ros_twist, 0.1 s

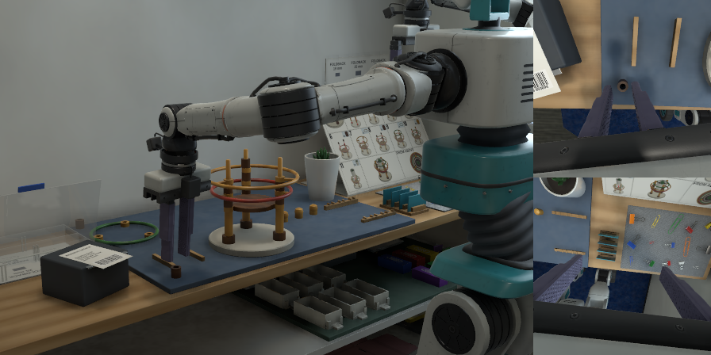R 435 -220 304, 0 0 -100, 0 -100 0, 128. L 344 560 64, 9 2 -100, 18 -98 0, 32. Base. Camera -804 1261 552, 75 -61 -25, -63 -78 0

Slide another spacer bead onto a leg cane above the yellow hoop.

right_twist: {linear: {x: 0.000, y: 0.000, z: 0.000}, angular: {x: 0.00, y: 0.00, z: 0.00}}
right_gripper: {position: 0.128}
left_twist: {linear: {x: -0.005, y: -0.008, z: -0.069}, angular: {x: 0.00, y: 0.00, z: 0.00}}
left_gripper: {position: 0.032}
cmd_vel: {linear: {x: 0.000, y: 0.000}, angular: {z: 0.00}}
